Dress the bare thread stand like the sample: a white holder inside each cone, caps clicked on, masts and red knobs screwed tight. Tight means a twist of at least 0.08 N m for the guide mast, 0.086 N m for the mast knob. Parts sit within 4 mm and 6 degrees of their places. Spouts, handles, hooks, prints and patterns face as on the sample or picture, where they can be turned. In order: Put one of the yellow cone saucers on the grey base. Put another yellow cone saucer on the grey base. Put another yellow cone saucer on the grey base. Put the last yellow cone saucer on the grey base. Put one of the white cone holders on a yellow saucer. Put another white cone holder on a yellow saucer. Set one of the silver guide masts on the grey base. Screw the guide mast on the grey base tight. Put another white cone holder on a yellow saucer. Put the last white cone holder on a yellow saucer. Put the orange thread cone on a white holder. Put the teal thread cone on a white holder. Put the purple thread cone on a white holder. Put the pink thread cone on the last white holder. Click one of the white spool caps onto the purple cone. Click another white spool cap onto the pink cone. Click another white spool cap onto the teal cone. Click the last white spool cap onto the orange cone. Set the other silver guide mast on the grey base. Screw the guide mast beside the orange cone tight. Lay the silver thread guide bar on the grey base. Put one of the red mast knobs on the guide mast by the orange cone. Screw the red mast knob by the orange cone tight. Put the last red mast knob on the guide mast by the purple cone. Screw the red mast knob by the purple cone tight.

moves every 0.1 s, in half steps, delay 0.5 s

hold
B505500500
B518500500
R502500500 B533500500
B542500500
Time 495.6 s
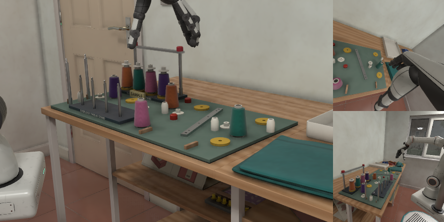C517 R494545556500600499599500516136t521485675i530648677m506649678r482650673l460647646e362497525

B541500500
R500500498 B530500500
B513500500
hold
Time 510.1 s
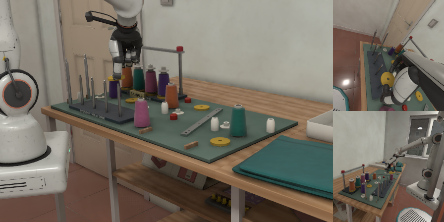C517 R454583617488599498490501600030t523531656i524600656m509564589r485561580l469560572e393481529

R498542498
R498560498
R500572498
R500574498
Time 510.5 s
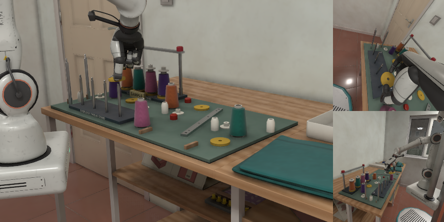C517 R455585617485599494490504599030t523531656i524600656m509564589r485561580l469560572e396481532

R500572498
R498568498
R498552498
R498534498
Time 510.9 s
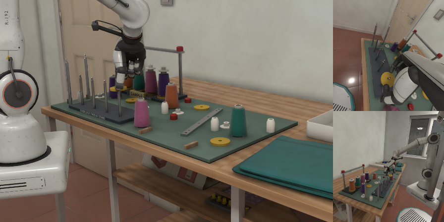C517 R455594617483598493490506599030t523531656i524600656m509564589r485561580l469560572e401481535

R500514498
hold
hold
hold
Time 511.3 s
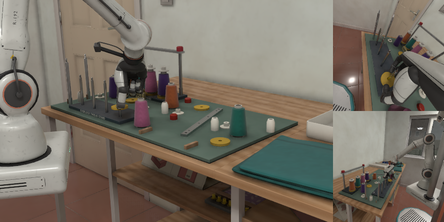C517 R455610617483598492490506599030t523531656i524600656m509564589r485561580l469560572e409482541

R498496498t500505499i500495498
R498494498t501500500i500499500l500500501
R500490498t500499501i500501500l500500501
R500490498t498498504i500502501l501500500
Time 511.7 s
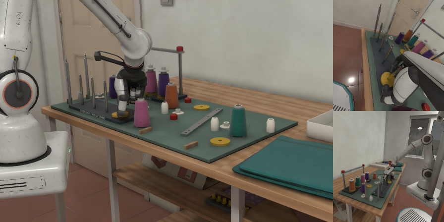C517 R455615617483598493490505599030t523531656i524600656m509564589r485561580l469560572e411483543

R500490498i499504504m500500501r500500501l501500500
R498490498t496495512i499504510m500499507r500500504l500500503
R500492498t498496509m500499508r500497508l501497507
Rt500498505i498504507m500500508r501495507l501496508
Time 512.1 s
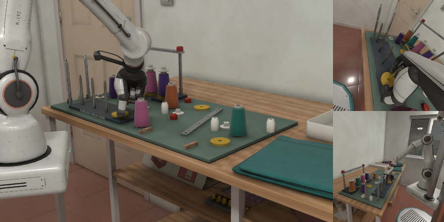C517 R455614617484598493490505599030t523531656i524600656m509564589r485561580l469560572e411483543

Rt500501500m500499508r500498507l501498505
Rt499502498m500499507r500499506
R498494498t501499500m500499505r500500503l501500502
R498474498r500500503l501499503
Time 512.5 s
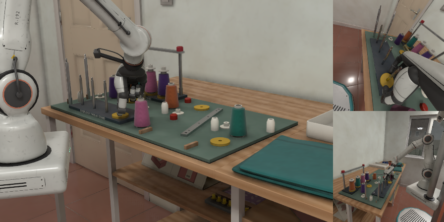C517 R455612617484598493490505599035t521527663i523604662m509564591r485561581l468560573e409483542

R498450498l501500502
R500424498m500500501l500500502
R502408500
R514404503
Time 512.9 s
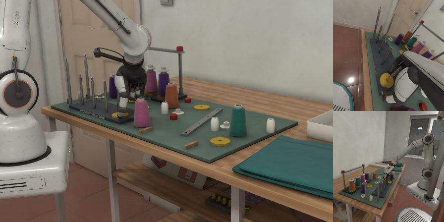C517 R455612617484598493490505599037t520526668i521608669m509562603r486557591l469556581e409483542

R531412509
R563438518500502500500
R590466527
R603484532502502500500
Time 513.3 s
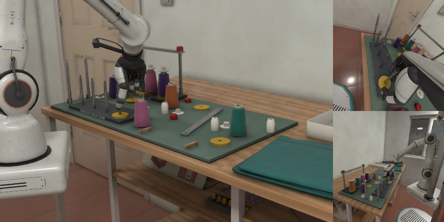C517 R455602617484599493490505599039t521525668i521608669m509562605r486557594l470556584e404481538

R605490534502504498500
R605492532
R603496532502504496500
R603506532504504496500
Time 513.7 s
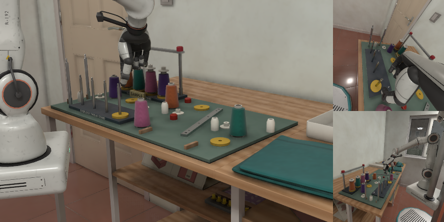C517 R462584620485599494491505599039t521525668i521608669m509562606r486557594l469556584e402481536

R604514530504504496500
R598528530504504496500
R594542529505504494500
R586560526505504494500
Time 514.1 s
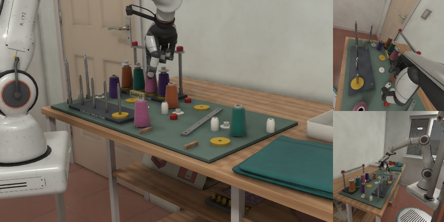C517 R485582627485599494493504600039t521525668i521608669m509562606r486557594l469556584e419485546

R580570526502504496500
R572574523502504496500
R564570520
R543560512
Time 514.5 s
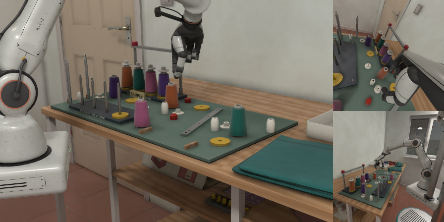C517 R507585634485599496495503600039t521525668i521608669m509562606r486557594l469556584e436494554

R520546504502502496500
R504524498
R500508498
hold
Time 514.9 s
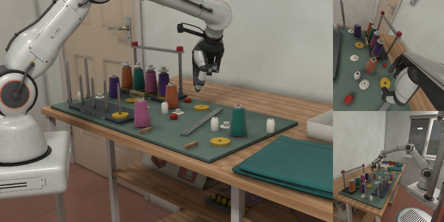C517 R525599640486599497497502600039t521525668i521608669m509562606r486557594l469556584e451508562

hold
hold
R492508501502500498500
R485518507
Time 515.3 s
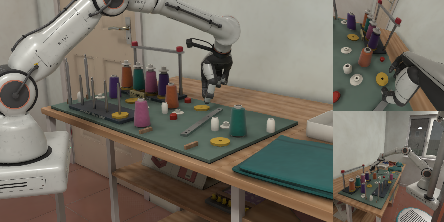C517 R531609642487599498498501600039t521525668i521608669m509562606r486557594l469556584e457515564

R481524508
R483524506500500498500
R488522503
R494516501
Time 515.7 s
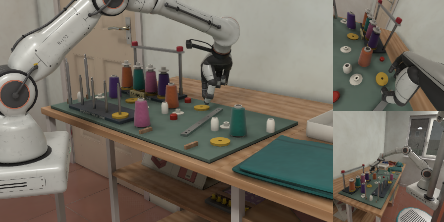C517 R531610642488599499499501600039t521525668i521608669m509562606r486557594l469556584e457514564

hold
R498502498
hold
hold
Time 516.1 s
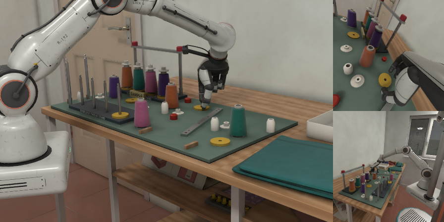C517 R528615644489599499499501600039t521525668i521608669m509562606r486557594l469556584e456514565

R496510498502500500500t501505492i502495490
R496518498t502511487i503489488
R496518500t502512488i502489490
R498508500t501506497i500501501
R498504498t498498504i500499501m500500498r500500499l501500499
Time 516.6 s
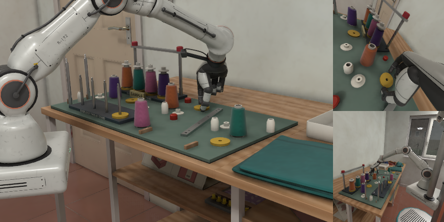C517 R527617644489599499499501600039t522525668i521608669m509562606r486557594l469556584e456514565

R498502498i500498501m500500496r500500496l501500497
R498500498i500497500m500500495l501500496
Rt500503498i501496497m500500495r500500496l500500496
R498500498i501497497r500501497l500501497
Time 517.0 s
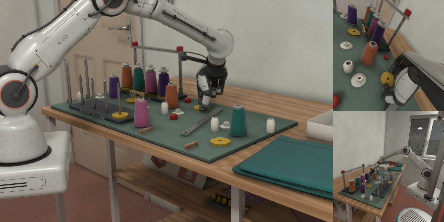C517 R527619644489599500499500600027t524534657i523601658m509562606r486557594l469556584e456515565

R498498498m500500498r500501497
R498494498
Rm500500499
R498494498
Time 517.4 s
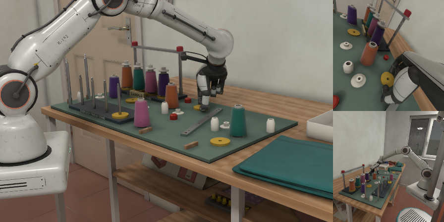C517 R527619644489599500499500600030t522531660i523601659m509562601r486557590l470556581e456515565

Rt501502499
R500494498i500497498
Rt500504498m500500499r500501498l501500499
Rt501506496i501495498m500500498l501500498
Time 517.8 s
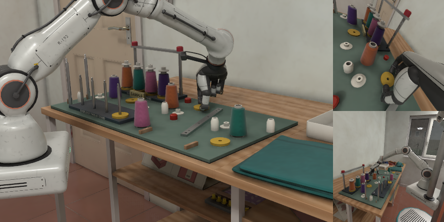C517 R527619644489599500499500600028t522532658i523600657m509562598r486558587l469557579e456515565

Rm500500497r500501497l500501498
Rt501507496i501493498m500501497r499501497l500501498
Rm500501497r499501497l500501498
Rt500508498i501492498m500501497r500501497l500501498
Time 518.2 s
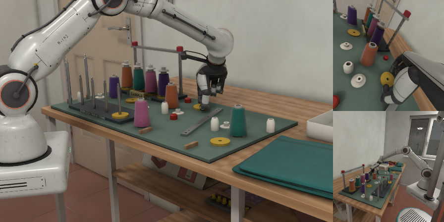C517 R527618644489599500499500600028t523532658i523600657m509562598r486558587l469557579e456515565

hold
R496496498t500509498i501491497m500500497r500501498l500501498
hold
hold
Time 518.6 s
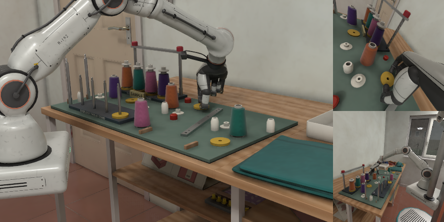C517 R527618644489599500499500600029t523532656i523600657m509563594r486559584l469558576e456515565

Rr499501499l501500499
hold
hold
R498484498
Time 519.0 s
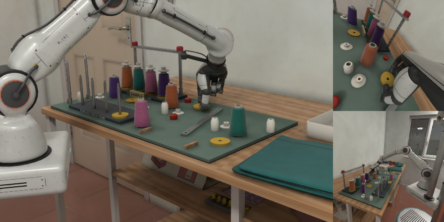C517 R527618644489599500499500600029t523531656i523600657m509564590r486560581l469559573e456514565

R498468498
R492448497
R482436494
R461424492500502500500
R439418488
R429416487
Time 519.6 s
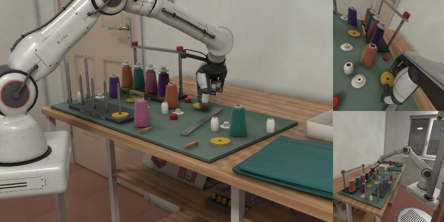C517 R527616644489599500499500600029t523531656i523600657m509563590r485561580l469560572e456514565

R427418485498502502500
R421426486
R413434486500502502500
R405450483500502502500
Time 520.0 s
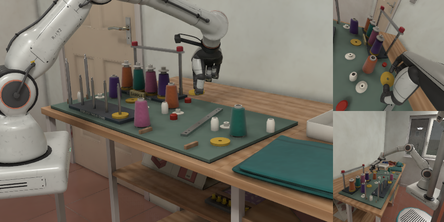C517 R521602643489599500500500600029t523531656i523600657m509563590r485561580l469560572e450507562

R399464482500502502500
R395480482498504504500
R393490482
R393496480500502502500
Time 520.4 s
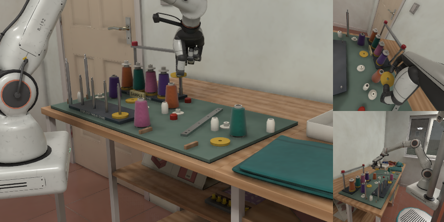C517 R505585641490599500501500600029t523531656i523600657m509563590r485561580l469560572e434494556

R391498479500502502500
R391500481500502502500
R393500482500502502500
R399500482500504502500
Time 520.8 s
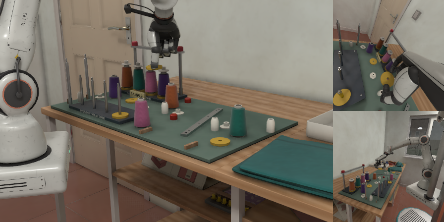C517 R483579637489599501504500600029t523531656i523600657m509563590r485561580l469560572e416485547

R405502483
R435514488
R471524493
R490520497
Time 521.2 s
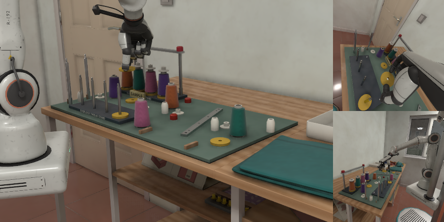C517 R460579634490599501506500600029t523531656i523600657m509563590r485561580l469560572e400481535

R498508498500500502500
R500500498
hold
hold
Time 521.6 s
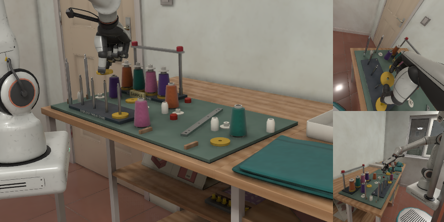C517 R443581631490599501508500600029t523531656i523600657m509563590r485561580l469560572e389481524

hold
hold
hold
R502500498
hold
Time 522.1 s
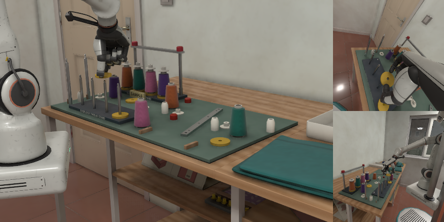C517 R442583631489599501508500600029t523531656i523600657m509563590r485561580l469560572e389481524

hold
Ri502490496m500501499r500501499
R500500498
R500508498496500502500
R502518498492500503500
R504526500
R502530498
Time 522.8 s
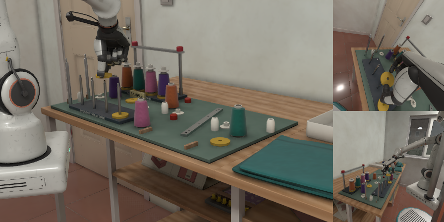C517 R442583631489599501508500600029t523531656i523600657m509563590r485561580l469560572e389481525

R500546496
R500560498
R498572498
R498572498
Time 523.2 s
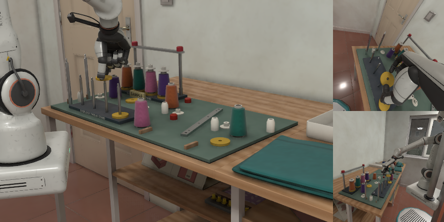C517 R442586631487599497508504600030t523531656i524600656m509564589r485561579l469560572e391481527

R500570498
R500564498
R500548496
R500530496
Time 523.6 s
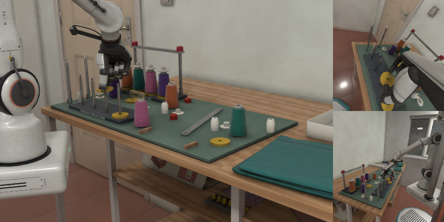C517 R443597631487599497508504600030t523531656i524600656m509564589r485561579l469560572e395481531

R498514496
hold
hold
hold
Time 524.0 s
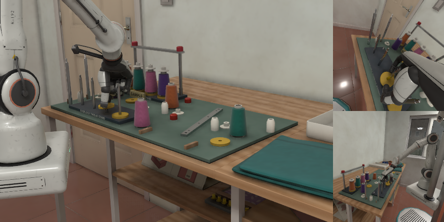C517 R443612631487599497508504600030t523531656i524600656m509564589r485561579l469560572e401481539

R498496498t501504499i501495498
R498492498t500499500i500499500l500500501
R500490498t500499501i500501500l500500501
R500488498t497499502i499502501l501500500
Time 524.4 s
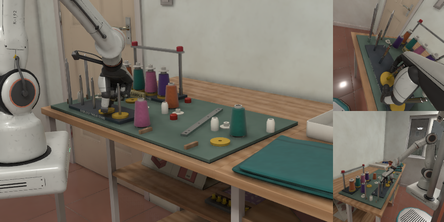C517 R443615631487599497508504600030t523531656i524600656m509564589r485561579l469560572e403482541

R500488498t498498505i499503503l501500500
R500490500t497495511i498507513m500498506r500497504l501498503
Rt499497508m500497510r500498504l500499505
Rm500497511r500497509l501498504
Rt501499501m500500509r500499506l502497505
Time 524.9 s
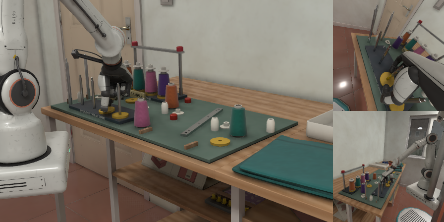C517 R443614631487599497508504600031t523530657i524600656m509564589r485561579l468560573e403482540

Rt499499501m500501506l501497505
R498494498t501498501m500501504r500500503l501498504
R498474496r500500503
R500450496r500500503l501500502
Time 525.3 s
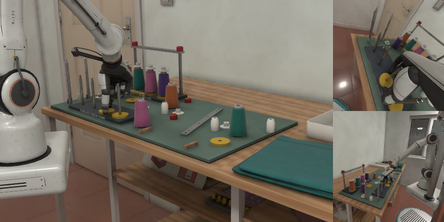C517 R443612631487599497508504600037t520526667i522608669m509561597r486559583l469558576e402481539

R502426498r500500503
R502410498500502502500l500501502
R507406491500506502500r500499502
R518416480500512500500
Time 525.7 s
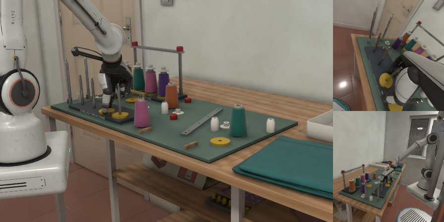C517 R442612631487599497508504600039t520525668i522608670m509562605r486558590l470555582e402481539

R536446465498522500500
R551480453498532500500
R558498445500536502500
R558502445500536500500
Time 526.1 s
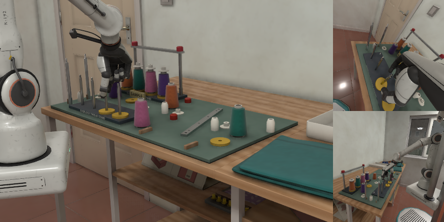C517 R443595631487599498509503600039t521524668i522608670m509562605r486558593l470555584e395481532

R558502445498536498500
R558502443498536498500
R558502443500538498500
R558504445498538498500
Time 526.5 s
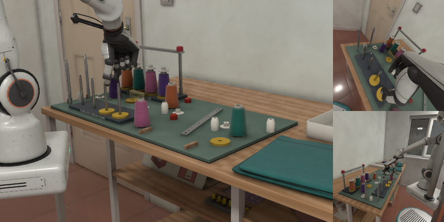C517 R453586622487599502531503595039t521524668i522608670m509562605r486557594l469555585e386482523

R558504445498536498500
R558502445498536498500
R558502445498538498500
R558504445498538498500
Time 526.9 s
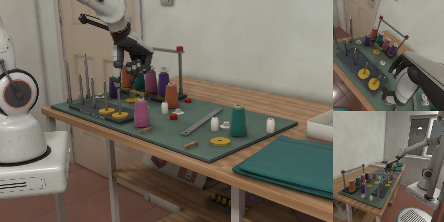C517 R463586612487599505553502585039t521524668i522608670m509562605r486557594l469555585e382482521

R558506445498536498500
R558508445496536498500
R556508445496538498500
R556510445498538498500
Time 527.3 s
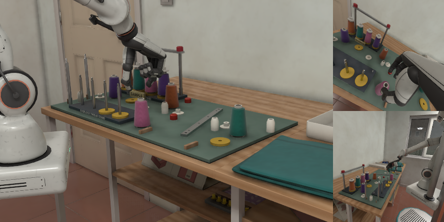C517 R476587600489599509574502567039t521524668i522608670m509562605r486557594l469555585e379483522

R555514447498538498500
R555518447496536498500
R555518449496536498500
R555522449498538498500
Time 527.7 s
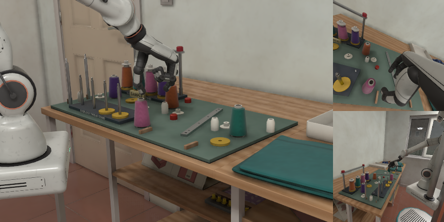C517 R488588589492599511590502545039t521524668i522608670m509562605r486557594l469555585e379483524

R555524449498538496500
R553526449496536496500
R553526449496538498500
R553528449498538498500
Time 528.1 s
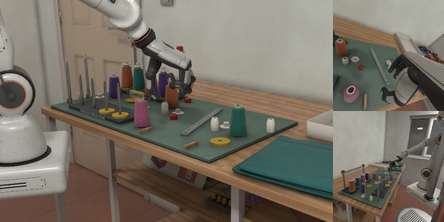C517 R500591578496599513598502518039t521524668i522608670m509562605r486557594l469555585e383482527

R553528449498538498500
R551526449496538498500
R553526451496538498500
R549528454498534498500
